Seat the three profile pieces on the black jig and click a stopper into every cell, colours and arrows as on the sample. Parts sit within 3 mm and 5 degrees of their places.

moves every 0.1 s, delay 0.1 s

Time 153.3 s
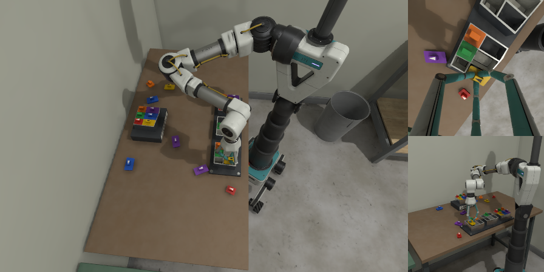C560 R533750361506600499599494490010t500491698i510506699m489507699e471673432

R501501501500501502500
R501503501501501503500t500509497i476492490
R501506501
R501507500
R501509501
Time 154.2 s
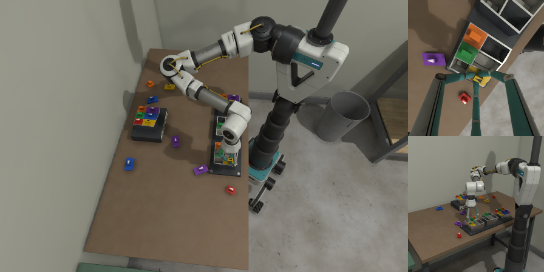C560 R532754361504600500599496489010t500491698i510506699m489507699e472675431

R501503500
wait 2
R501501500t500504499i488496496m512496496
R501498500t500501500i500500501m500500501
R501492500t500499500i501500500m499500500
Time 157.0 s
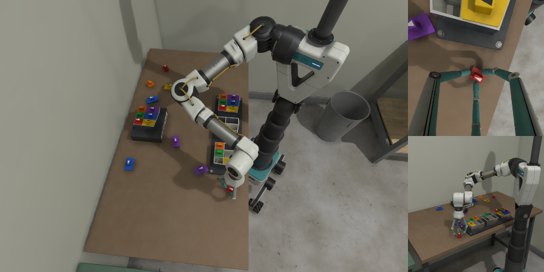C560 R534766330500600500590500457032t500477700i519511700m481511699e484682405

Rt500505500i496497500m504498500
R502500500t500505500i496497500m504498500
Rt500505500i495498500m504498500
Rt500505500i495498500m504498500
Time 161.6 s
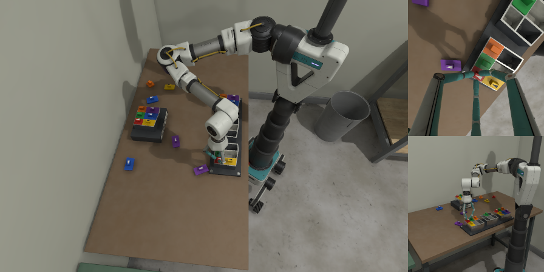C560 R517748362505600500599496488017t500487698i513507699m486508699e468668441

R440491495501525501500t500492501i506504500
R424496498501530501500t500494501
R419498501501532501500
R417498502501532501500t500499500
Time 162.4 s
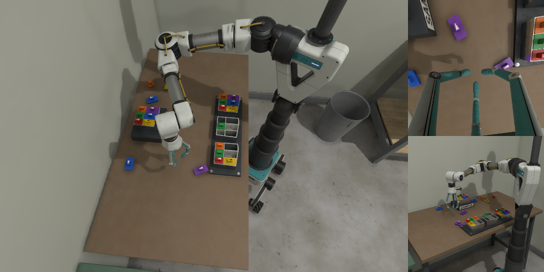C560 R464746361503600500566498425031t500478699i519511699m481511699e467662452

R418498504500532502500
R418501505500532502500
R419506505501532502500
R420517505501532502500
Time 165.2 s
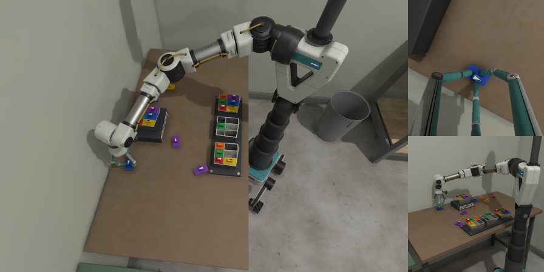C560 R408766364500600500497500400023t500483699i515509699m484509699e471671430

Rt500505500i497498500m503498500
Rt500505500i497498500m503498500
Rt500505500i497498500m503498500
Rt500499500i496498500m504498500
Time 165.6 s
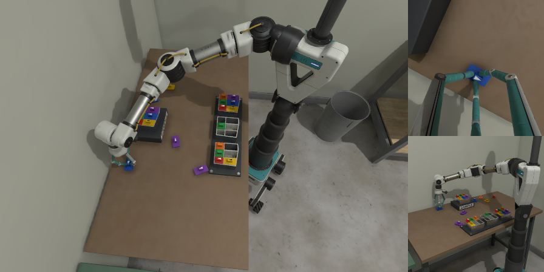C560 R408766364500600500497500400014t500488700i512507699m487507699e471671430

Rt500503498i496497498m504498498
R503491500t500510496i488493495m512494495
R505482499t500516494i481490492m519490492
R514467496500504500500t500516494i480489491m519489492
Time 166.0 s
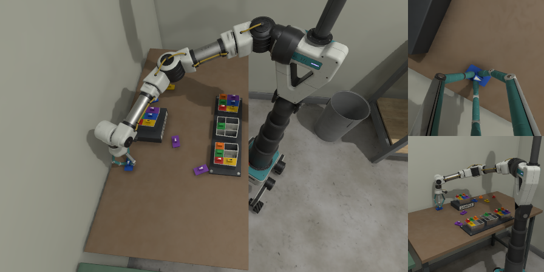C560 R408765364500600500497500400011t500490698i511506699m488507699e471670430

R526455492500508500500t500514495m519489492
R540444486500512500500
R550438483500515500500e493476520
R556437480500517500500
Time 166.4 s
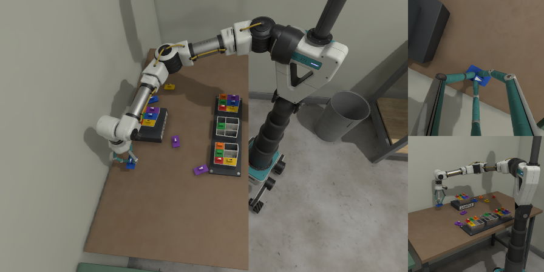C560 R417750361500600500487500401009t500492698i510506699m489506699e468665437

R558441480501518499500
R558451480501518499500
R555463481501517499500
R546485484500514499500
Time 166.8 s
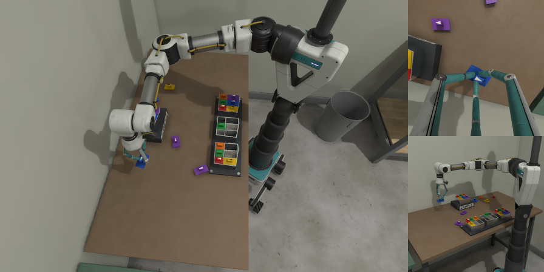C560 R439730353499600500464500407009t500492698i510506699m489506699e467657441

R534504488500510499500
R519517494
R509519497t500512495i480490491m520489491
R503512500
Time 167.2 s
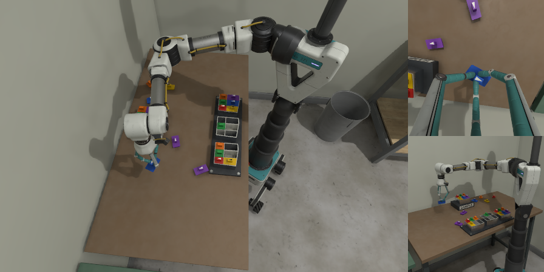C560 R447733350500600500456500410009t500492698i510506699m489506699e467660440

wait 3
R502499500
hold
hold
R501499499
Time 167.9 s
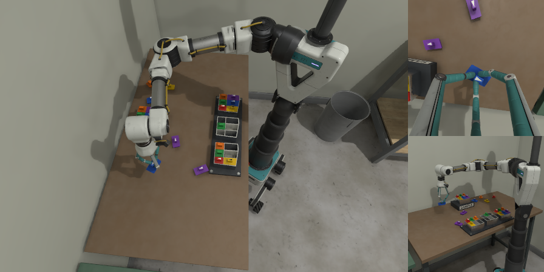C560 R447735350500600500456500410009t500492698i510506699m489506698e467660440

hold
Rt500511496i479490491m521490491
hold
hold
B496499497
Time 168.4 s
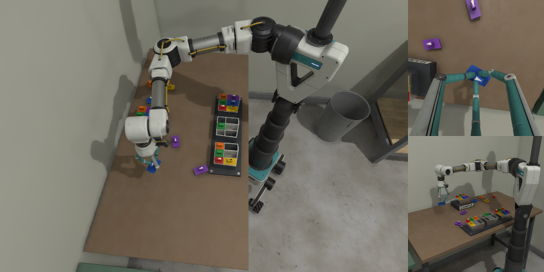C560 R447735350500600500456500410009t500492698i510506699m489506698e467661440

B486497490
R502498502 B472493479
B458491469
B448489462
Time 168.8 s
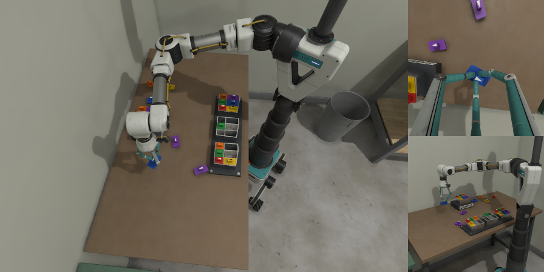C560 R447735359500600501453501412009t500492698i510506699m489506698e470660449

B442488459
B442488458
B446490461
B456492468
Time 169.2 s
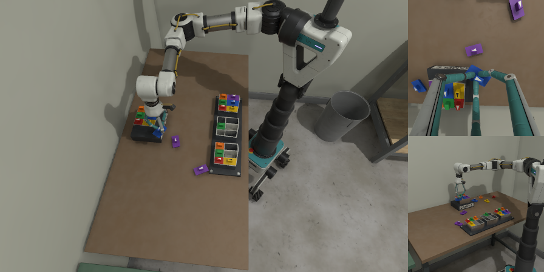C560 R451735401500600500443500418009t500492698i510506699m489506698e484661487

B469494477
B484497487
hold
Rt500510497i478491491m522491491
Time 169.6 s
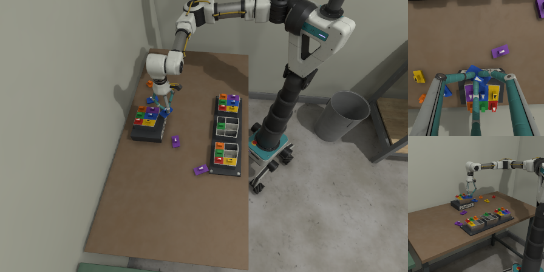C560 R456735424500600500438500422009t500492698i510506699m489506698e494661507

hold
hold
hold
hold
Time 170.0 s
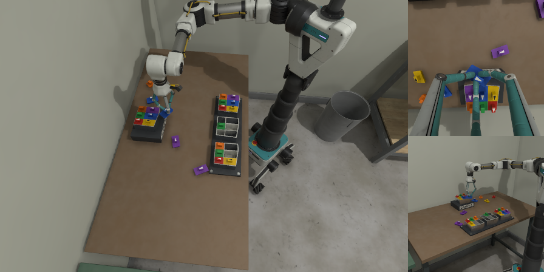C560 R456735423500600500438500422009t500492698i510506699m489506698e495661507

hold
hold
hold
hold
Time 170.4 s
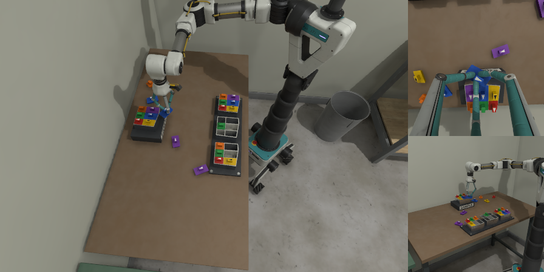C560 R455735424500600500438500422009t500492698i510506699m489506698e494661508

R505498498500501500500
R517498490500505501500
R531498481500510501500
R548499469500516501500
R560499462500520501500
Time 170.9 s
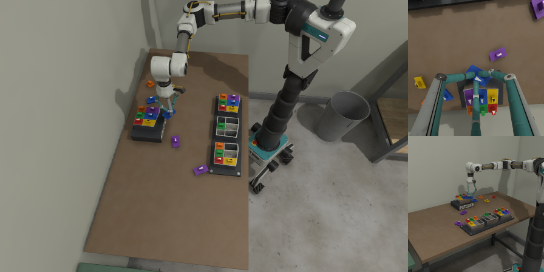C560 R464735418499600500430499429009t500492698i510506699m489506698e494662505

R567499458500522501500e500508475
R569499457500523501500e500506468
R569498456500524501500
R569499456500524501500
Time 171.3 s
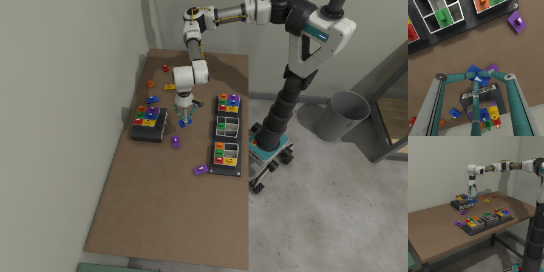C560 R484735405498600500415498447009t500492698i510506699m489506698e494664498

R569499456499524501500t500510497i477492490
R569499457499523501500
R569498457499523501500e511510451
R569499457499523501500e514509448
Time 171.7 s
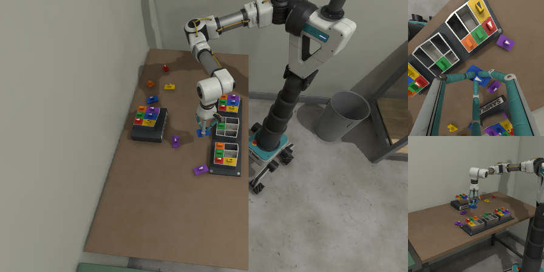C560 R510735388496600501403497476009t500492698i510507699m489506699e497668478

R568505457499524501500m523492490e518511447
R565513459499523501500
R554524466499519501500
R540531476499513501500
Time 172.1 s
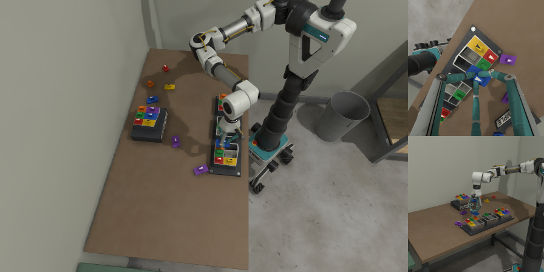C560 R530738375495600501400495501009t500492698i510507699m489507698e502671463

R523531487499507501500
R511526495
R503515499
R501508501
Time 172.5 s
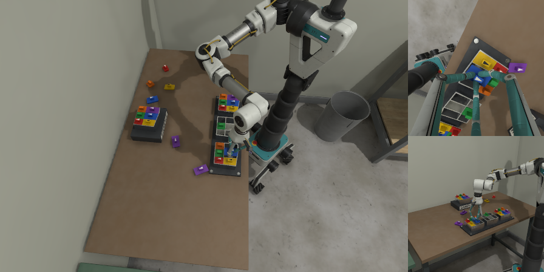C560 R538748370495600501401495510009t500492698i510507699m489507698e508678455

R501502500499500500500
R501500500
hold
hold
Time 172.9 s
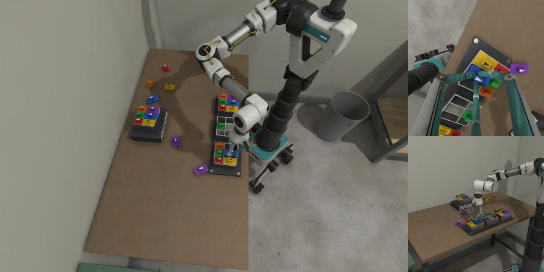C560 R538749370495600500401495510009t500492698i510507699m489507698e508680456

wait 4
R502501501t500508497i477491490m523492490
R502503501500499501500
R502506501
R502508500
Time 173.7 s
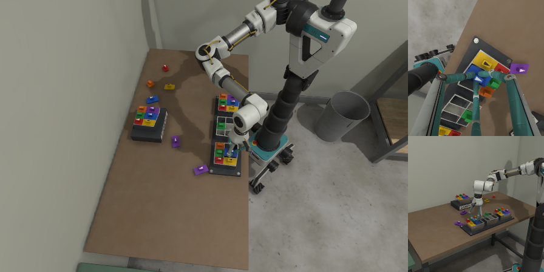C560 R538750371494600500401494509009t500492698i510507699m489507698e508680456

R502509500
R502509500
R501507500
R501506500
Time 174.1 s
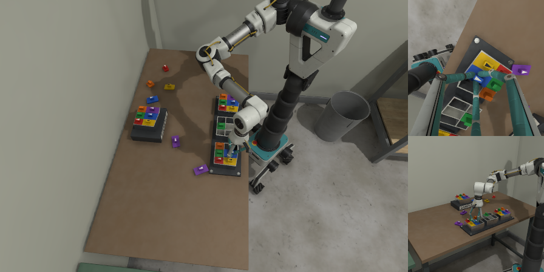C560 R538753371494600500401494509009t500492698i510506699m489506698e509681456

hold
hold
R501501501t500506499i482494493m517494494
R501498501t500502499i494498498m506498498
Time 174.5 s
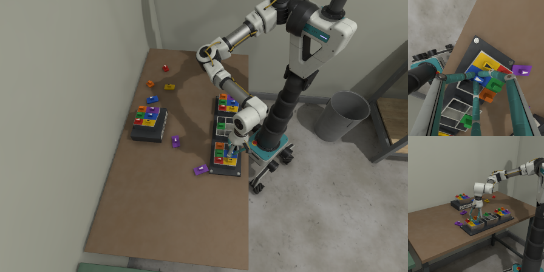C560 R538754370494600500401494509009t500492698i510506698m489507698e509682456

R501492501t500499500i501500500m499500500e497493500
R500485499t500499500i501500500m499501500
R495477492501497500500t500499500i500501500m499501500
R487475482501493499500t500498500i501501500m498502500
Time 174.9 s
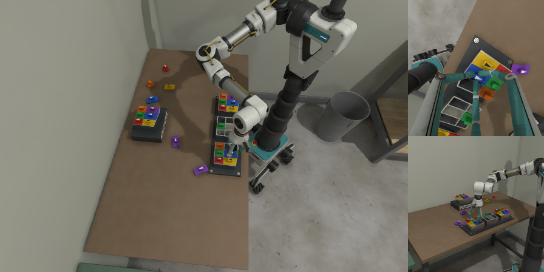C560 R538751370494600500401494509013t500490699i513507699m487507698e509680456

R471481468501487499500t500493500i504503500m495503500
R456491460501482498500t500490500i506503500m494504500
R441499463500479498500t500492501m496502501
R433506473500477497500t500496501i503502501e504487487
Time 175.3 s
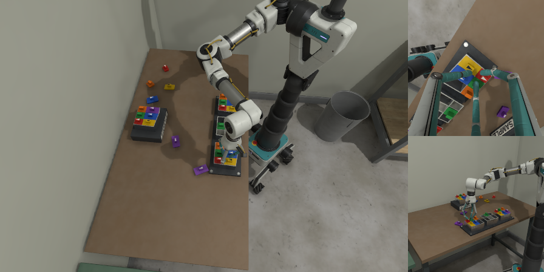C560 R526746360496600501400496492027t500481699i517510699m482511698e510675450

R432517488499478497500t500498501e500492495
R439528498499481498500t500499500e501501499
R457537504499487499500
R476540504499492500500
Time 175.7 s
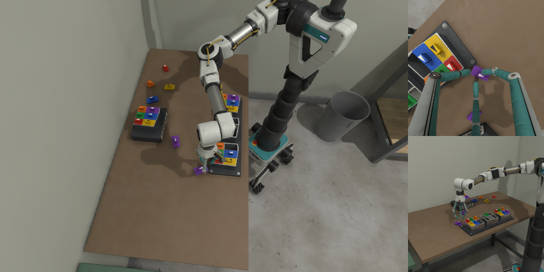C560 R504753355500600501405500468031t500478700i519511700m481511699e511672447

R492536502
R499527501
R502516500
R502507500
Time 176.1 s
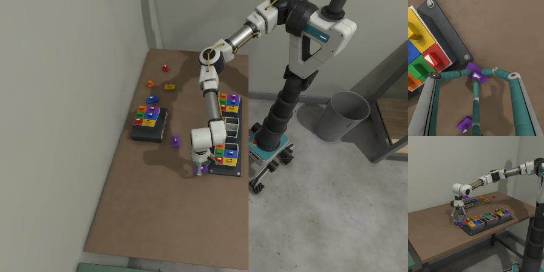C560 R500765356500600500407500464031t500478699i519511700m481511699e513677446

R501501500500500501500
hold
R502499500
R502499500
hold
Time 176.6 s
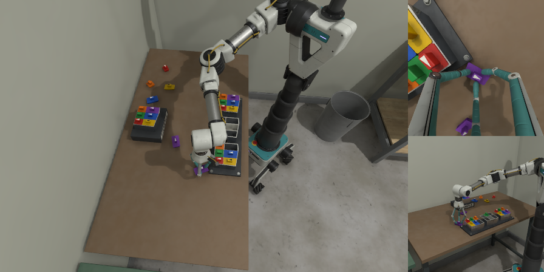C560 R499766356500600500407500464031t500478699i519511700m481511699e513678446

Rt500503500i497498500m502499500
R501500500t500505500i495497500m504498500
R502500500500499500500t500505500i495497500m504498500
R502500500t500505500i495497500m504498500
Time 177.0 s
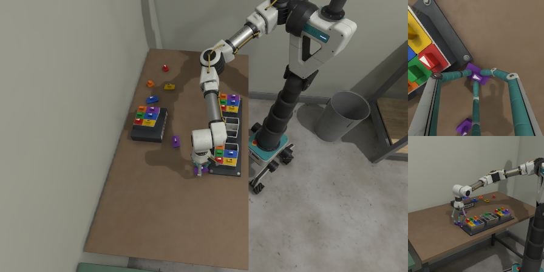C560 R500766356500600500407500463022t500483699i515509700m484509699e513678446

Rt500505500i495497500m504498500
Rt500505500i495497500m504497500
Rt500501500i499499499m504497500
Rt500504498i494496497m505497498
Rt500510496i486492494m513493495
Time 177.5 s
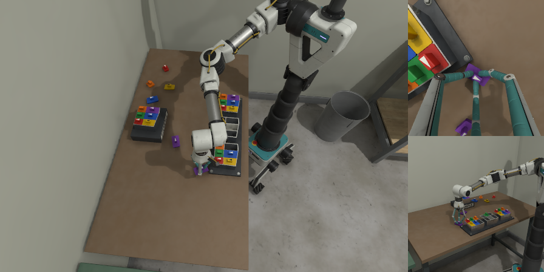C560 R500766356500600500407500463015t500486700i512507700m487507700e513678446

Rt500515494i480489492m517490492
R502498500t500511496i484491494m514492494
R502491500t500510497
R501481500
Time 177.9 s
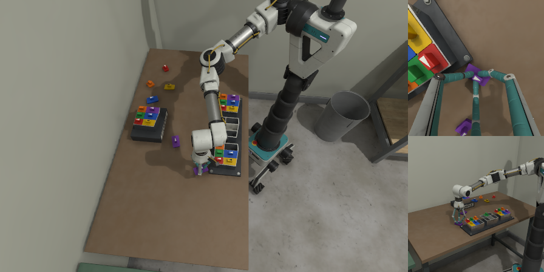C560 R500766356500600500407500463012t500488698i510506699m488506699e513678446

R501465500i485492494m514493494
R503454501500501500500e490478504
R510448505500503500500e487476509
R519451512500506500500e485479514
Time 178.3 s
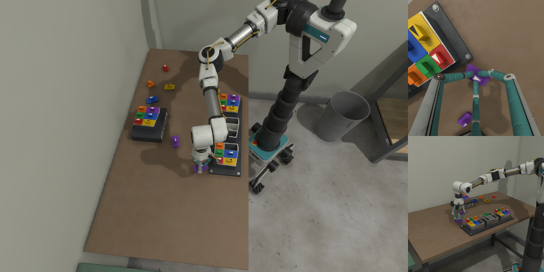C560 R500757356499600500407499463012t500488698i510506699m488506699e511674447

R535462521500512501500
R548474530500516502500i484491493m515493494
R558487536501519502500t500512496i482490492m517491493
R560494538501521502500t500514495i480489491m519490492
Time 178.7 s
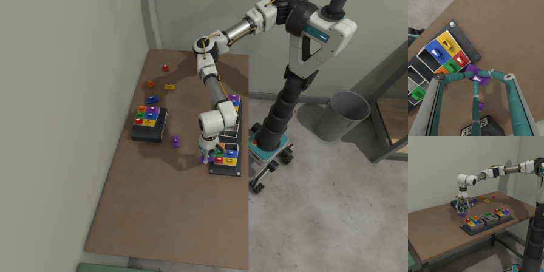C560 R512742363498600499403497477012t500488698i510506699m489507699e505670457

R561498537500521502500i479489491m520490491e495511519
R558501535500520502500
R548507530500517501500
R536515522501512500500
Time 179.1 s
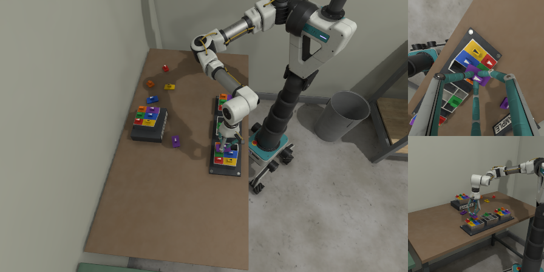C560 R532742376494600500400494501011t500489698i510506699m489506699e504675463

R521519512501507500500
R510519505
R504513501
hold
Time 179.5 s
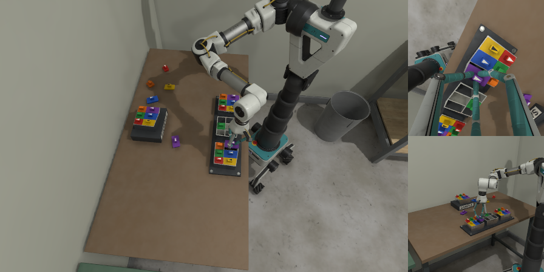C560 R539748381494600501401494510011t500489698i510506699m489506699e505679463

R501502500
hold
hold
Ri478489490m520490491
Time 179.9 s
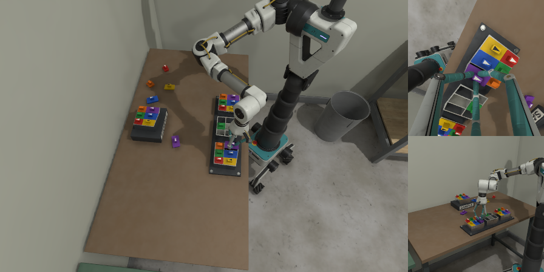C560 R539750381494600501401494510011t500489698i510506699m489506699e505680464

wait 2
R501500499499500500500
R500503499
R500506499
R500508500
